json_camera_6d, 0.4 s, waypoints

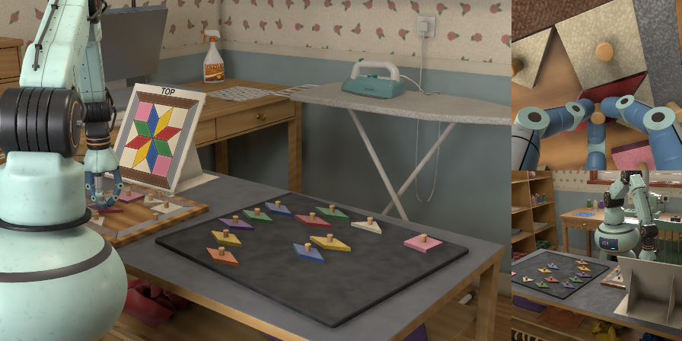R -393 83 1772, 2 95 30, 0 -30 95, 8, tips 0 -11 146, 11 6 146, -10 5 146. Base. Camera 1413, -2 -95 -30
{"arm": {"position": [-0.393, 0.083, 1.772], "rotation": [-1.000, 0.024, 0.005, -0.003, -0.298, 0.954], "gripper": 0.008, "thumb": [0.000, -0.011, 0.146], "index": [0.011, 0.006, 0.146], "middle": [-0.010, 0.005, 0.146]}, "base": [0.000, 0.000, 0.000]}

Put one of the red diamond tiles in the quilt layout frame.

{"arm": {"position": [-0.395, 0.084, 1.774], "rotation": [-1.000, 0.024, 0.005, -0.003, -0.300, 0.954], "gripper": 0.000, "thumb": [0.000, -0.006, 0.144], "index": [0.006, 0.003, 0.143], "middle": [-0.005, 0.003, 0.143]}, "base": [0.000, 0.000, 0.000]}
